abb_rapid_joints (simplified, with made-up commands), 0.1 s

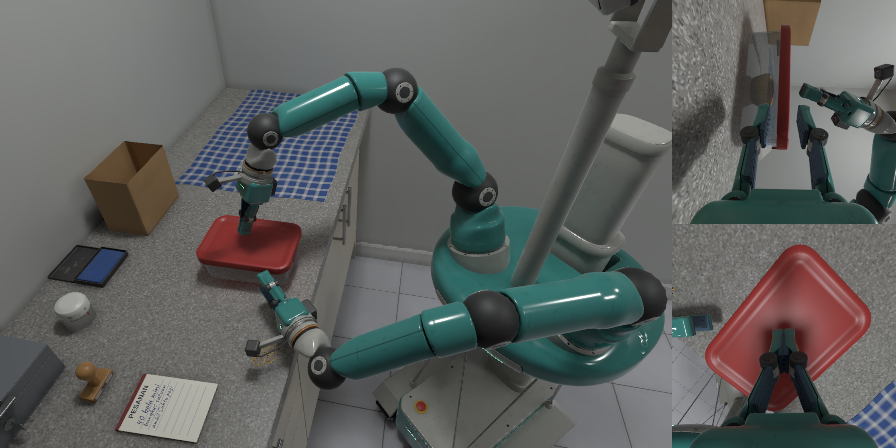R joints 13 26 74 -17 57 170, 594 -389 117, 34 0 -94, 0 -100 0, 0. L joints -19 79 49 86 62 -34, 614 -256 67, 2 -100 0, 0 0 100, 31. Torso joints 505. Camera 809 305 759, -41 -62 -67, -83 56 0
T_ROB_R: MoveAbsJ [12.8,25.9,73.5,-16.7,56.9,169.9], v10, fine, tool0;
T_ROB_R: g_MoveTo 0.0;
T_ROB_L: MoveAbsJ [-19.2,78.8,49.5,85.7,62.0,-34.2], v10, fine, tool0;
T_ROB_L: g_MoveTo 30.8;
Set_torso [505.4];

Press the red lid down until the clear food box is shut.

T_ROB_R: MoveAbsJ [13.3,26.2,75.0,-16.6,55.1,169.4], v60, fine, tool0;
T_ROB_R: g_MoveTo 0.4;
T_ROB_L: MoveAbsJ [-19.2,78.9,49.4,85.7,62.0,-34.1], v10, fine, tool0;
